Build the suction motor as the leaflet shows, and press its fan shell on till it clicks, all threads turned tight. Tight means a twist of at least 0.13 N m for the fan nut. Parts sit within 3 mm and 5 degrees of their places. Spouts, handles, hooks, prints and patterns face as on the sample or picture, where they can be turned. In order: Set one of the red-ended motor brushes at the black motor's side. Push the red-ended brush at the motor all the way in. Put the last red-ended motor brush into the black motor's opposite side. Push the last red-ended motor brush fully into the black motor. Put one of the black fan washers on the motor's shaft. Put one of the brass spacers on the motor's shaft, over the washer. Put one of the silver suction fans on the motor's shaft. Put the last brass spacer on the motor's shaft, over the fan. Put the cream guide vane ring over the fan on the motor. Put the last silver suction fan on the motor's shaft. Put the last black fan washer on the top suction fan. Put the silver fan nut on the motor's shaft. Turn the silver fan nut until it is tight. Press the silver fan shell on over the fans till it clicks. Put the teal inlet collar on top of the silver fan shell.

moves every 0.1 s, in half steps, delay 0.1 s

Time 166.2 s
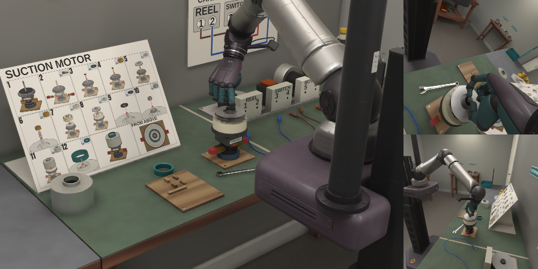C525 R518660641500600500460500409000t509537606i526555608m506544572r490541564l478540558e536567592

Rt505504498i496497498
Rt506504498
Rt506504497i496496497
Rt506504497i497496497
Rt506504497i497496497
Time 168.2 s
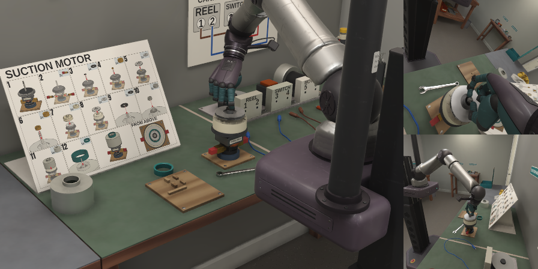C525 R518660641500600500460500409000t509537607i525556609m506544572r490541564l478540558e536567592

Rt506504497i497496497
Rt506504497i496496497
Rt506504497i496496497
Rt506504497i497496497
hold
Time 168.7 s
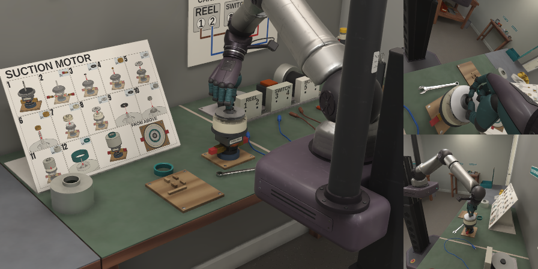C525 R518660641500600500460500409000t515536606i521557609m506544572r490541564l478540558e536567592

Rt504505498
Rt502499500i499501500
Rt502498500i499504500
Rt501497500i500505500
Rt497498500i503503500
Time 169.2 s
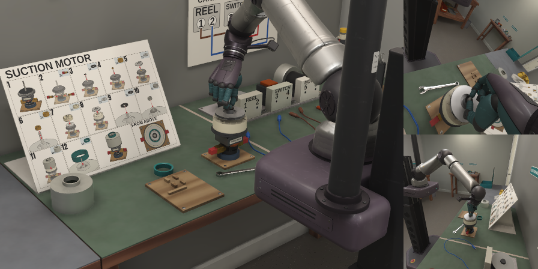C525 R518660641500600500460500409002t519534606i518559608m506544572r490541564l478540558e536567592

Rt492500500i507500500
Rt489501500i509497500
Rt492503500i507496499
Rt497504500i503495499
Rt502506499i498494498
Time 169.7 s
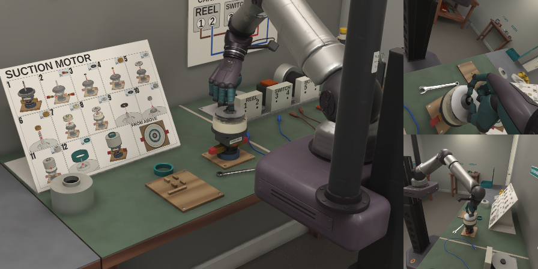C525 R518660641500600500460500409003t509534606i528559608m506544572r490541564l478540558e536567592

Rt504507498i495493498
Rt505505499
Rt505504499
Ri497496498
Rt506504498
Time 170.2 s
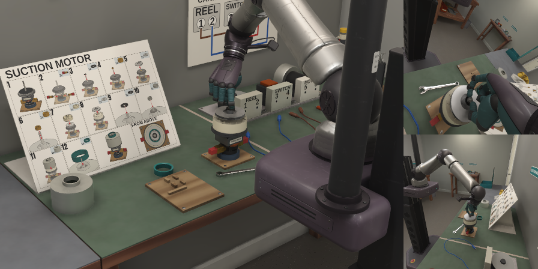C525 R518660641500600500460500409000t510537607i526556608m506544572r490541564l478540558e536567592

Rt506504497i496496497
Rt506504497i496496497
Rt506504497i496496498
Rt505505497
hold
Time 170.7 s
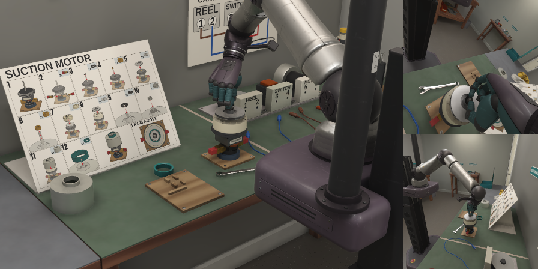C525 R518660641500600500460500409000t516535606i521557608m506544572r490541564l478540558e536567592

Rt502499500i499501500
Rt502498499i499504499
Rt502497499i499505499
Rt499498500i501504500
Rt494499500i505501500
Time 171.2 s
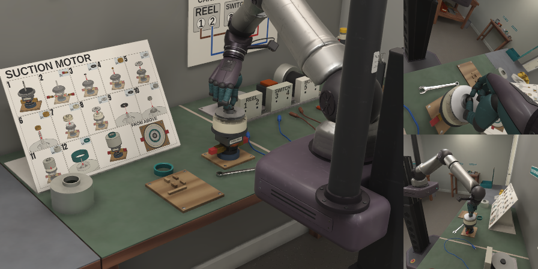C525 R518660641500600500460500409004t519533605i519561608m506544572r490541564l478540558e536567592

Rt490501500i509498500
Rt490502500i509496500
Rt494503501i504495500
Rt500505500i499494499
Rt504507499i496493498
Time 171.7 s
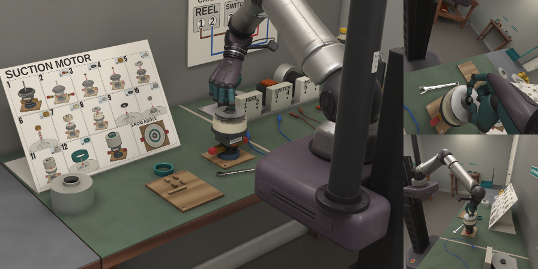C525 R518660641500600500460500409002t508534606i529559608m506544572r490541564l478540558e536567592

Rt505507498i496494498
Rt505504499
Ri497496498
Rt506503498i497496498
Rt506504497i496496497
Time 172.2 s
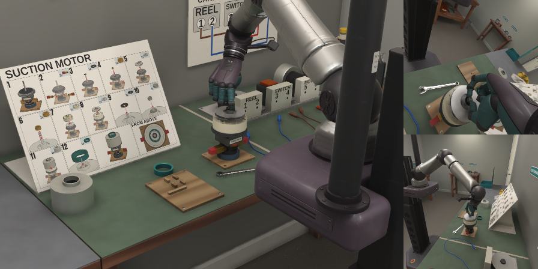C525 R518660641500600500460500409000t510537607i526556608m506544572r490541564l478540558e536567592

Rt507504497i496496497
Ri496496497
Rt506505497i497496497
hold
hold
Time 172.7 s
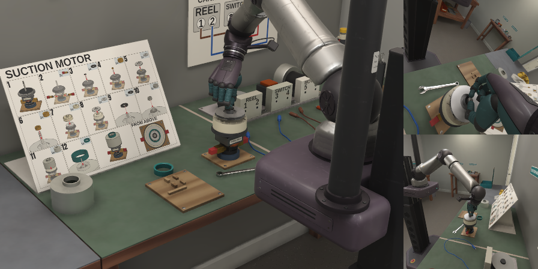C525 R518660641500600500460500409000t516535606i520557609m506544572r490541564l478540558e536567592

Rt502498500i499502500
Rt502497500i499505500
Rt500497500i500505500
Rt496498500i504503500
Rt491500500i507499500
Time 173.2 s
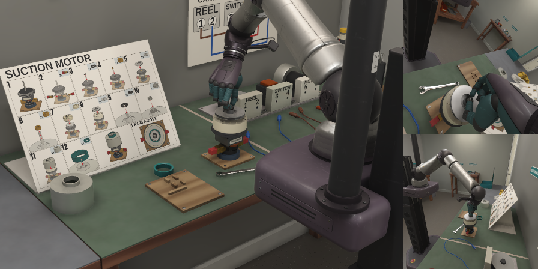C525 R518660641500600500460500409005t519533606i518562608m506544572r490541564l478540558e536567592

Rt490502500i509496500
Rt493503500i506495500
Rt498504500i502495499
Rt502506499i497494498
Rt505507499i496493498
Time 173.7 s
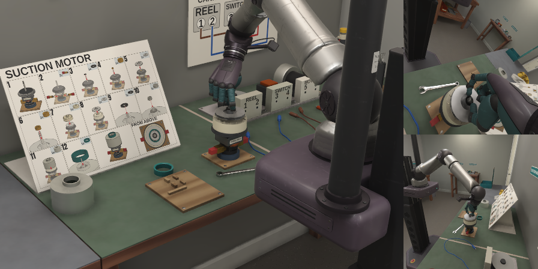C525 R518660641500600500460500409001t508535606i528558608m506544572r490541564l478540558e536567592

Rt505505499i496495499
hold
Rt505504498
Rt505504497i497496497
Rt506504497i497496497
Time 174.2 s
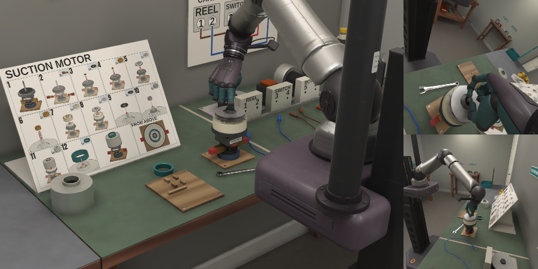C525 R518660641500600500460500409000t511537607i525556609m506544572r490541564l478540558e536567592

Ri496496497
Rt505505497i497496497
Rt504505497
Ri499496497
Rt501499499i499501499
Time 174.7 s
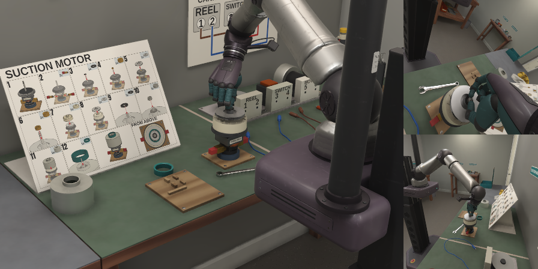C525 R518660641500600500460500409000t515536606i521557609m506544572r490541564l478540558e536567592

Rt501497499i500504499
Rt500497500i501504500
Rt498498500i503503500
Rt494500500i505500500
Rt492501500i506498500
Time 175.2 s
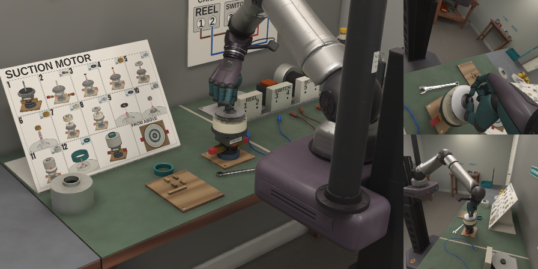C525 R518660641500600500460500409005t516533606i522561608m506544572r490541564l478540558e536567592

Rt493501500i506497500
Rt497503501i502496500
Rt502505500i498494499
Rt505507499i496493498
Rt505505499i496494498
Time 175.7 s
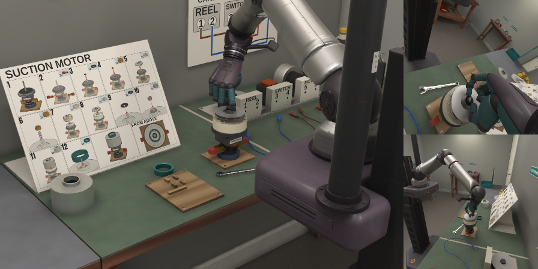C525 R518660641500600500460500409000t508536606i528557608m506544572r490541564l478540558e536567592

hold
Rt504504498
hold
hold
Ri497496498
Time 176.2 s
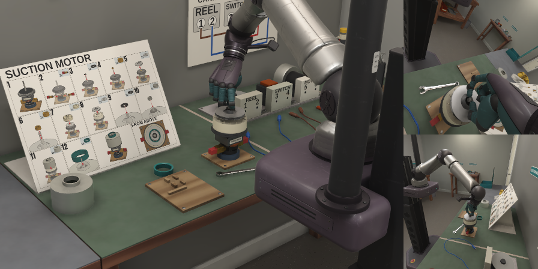C525 R518660641500600500460500409000t511537607i526555608m506544572r490541564l478540558e536567592

Rt504504498
hold
hold
Rt502506498
Rt501503498i500498498
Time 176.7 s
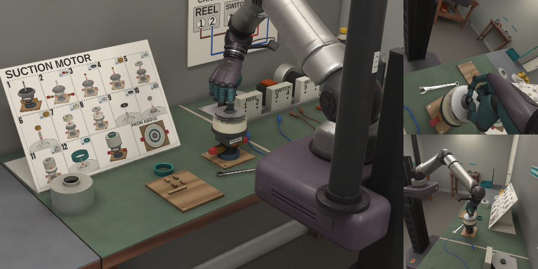C525 R518660641500600500460500409000t512536607i525556609m506544572r490541564l478540558e536567592

Rt498499499i502502499
Rt497498499i503503499
Rt499498500i501504500
Rt503497500i498504500
Rt507498500i494503500
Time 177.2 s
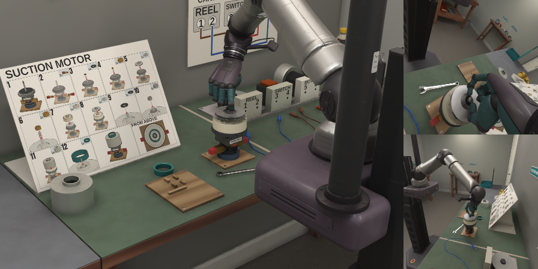C525 R518660641500600500460500409002t510534606i527560608m506544572r490541564l478540558e536567592

Rt507498500i493502500
Rt499500500i501500500
Rt501498501i498501500m500499502r500500501
Rt502498501i497502500l500499501
Rr500499501
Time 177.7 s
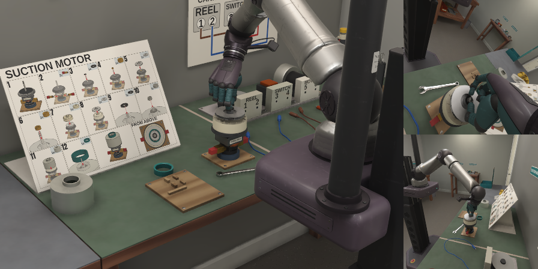C525 R518660641500600500460500409005t514533606i523562608m506544572r490541565l478540558e536567592

R501500498500504500500
R501498498500512500500i499500500l501500501
R501498498500516500500
R501498498500518500500
R501498498500514500500
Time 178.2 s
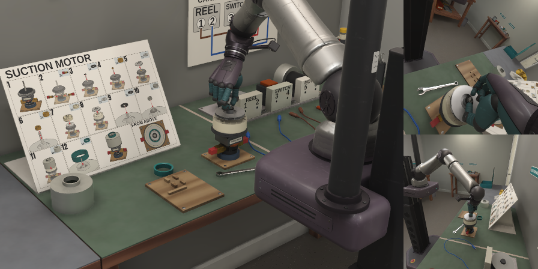C525 R518660641500600500455500411008t518531607i518564608m506543574r490540566l479539560e536566591

hold
hold
R501498498500502500500t499502500i500497500
Rt500505500i501495500
Ri501495500
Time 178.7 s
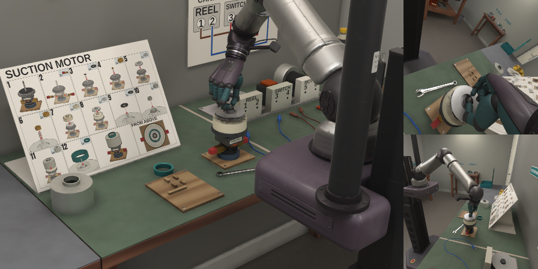C525 R518660641500600500450500413006t517532607i518562608m506543574r491540566l479539560e537566591

Ri501495500
Rt500499500i500495500
Rt500498499i500498499
Rt500501497i500496497m500500499r500500499l500500499
Rt500505497i501495497m500500498r500501498l500500498
R503500500i501494497
Rm500500498r499501498l500500498
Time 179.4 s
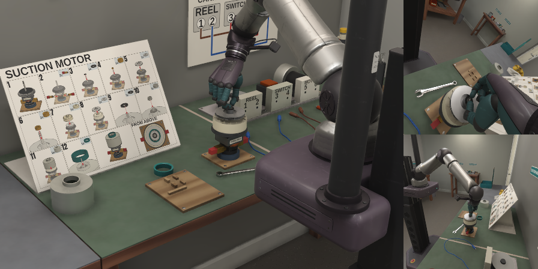C525 R518660641500600500450500413001t518534606i518557608m507543572r491540564l479539558e537566591

Rt500506498i501493497m500500498
Ri502492496m500500498r500500498l500501498
Rt501507497
hold
R504500498500506500500t501508496i501490495m500500499r500500499
R504500498500512500500
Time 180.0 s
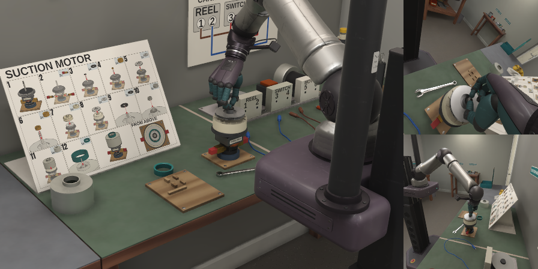C525 R518660641500600500450500413001t518535606i519557608m507543570r490541562l478540556e537566591

R503500500500518500500t501509496i502489494m500500499l500500499
R503500500500520500500
R503500500500522500500t501510495i501488493m500501499r500501499
R504502498500522500500t501511494
R504500498500522500500t502511494i499488492m500500499
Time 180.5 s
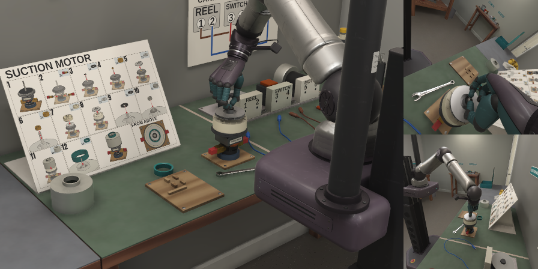C525 R518660641500600500441500419000t517535606i522557609m507544569r490541561l478540555e538564591

R502500501500522500500
R503502500500522500500t503513493i502486491m500500499r500500499l501500499
R504500498500522500500
R504500498500522500500t503514492i499486490m500500499
R502502501500522500500
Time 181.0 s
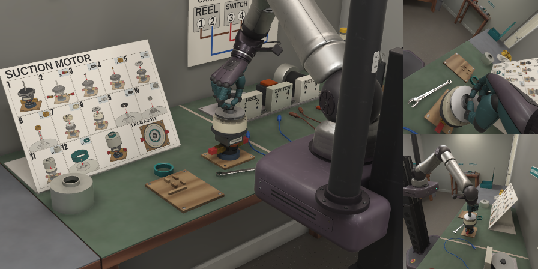C525 R518660641500600500430500429001t517535606i518557609m507544567r490542560l479540554e538562590

R502502501500522500500
R502502501502522501500t504516491i504484489m500500499r499500499l500501499
R502500501500522500500
R503500500500522500500t504517490i504483488m500501499r500501499
R503500500500522500500
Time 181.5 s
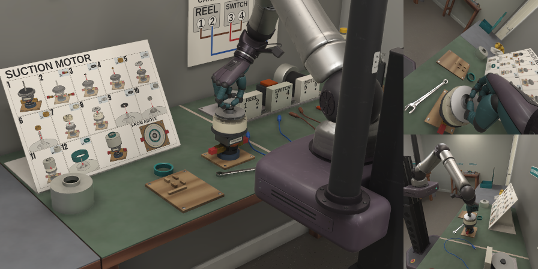C525 R518660641500600500419500441001t517535606i518557608m507544566r490542559l478541553e539559589

R504500501500524500500t504518489i504482487m500500499r500501499l500500499
R504500501500524500500
R504500501500524500500t504519488i504481486m500500499
R504500501500522500500
R504500501500522500500t504520487i504480485r500500499e508486496
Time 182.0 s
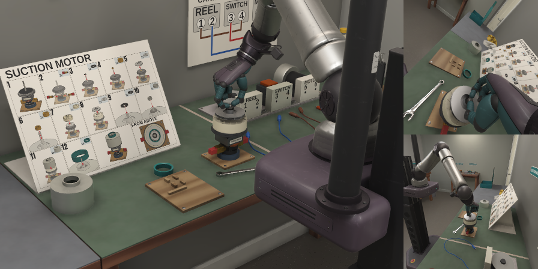C525 R518660642500600499411500454001t517535606i519557608m507544565r490543558l478541552e540557587

R504500501500516500500
Rt505521486i504479484m500500499l500500499
hold
hold
R504502501502516501500t506522485i505478483m500501499r500501499l500501499
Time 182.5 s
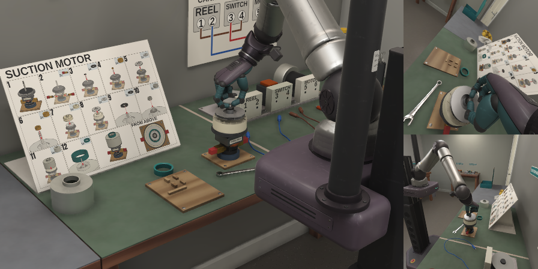C525 R518660642500600499408500462001t516535606i519557608m507545564r490543557l478541551e540555587

R504502501502532501500
R504502501500544500500
R504502501500548500500
R504502501500550500500
R506502499500550500500
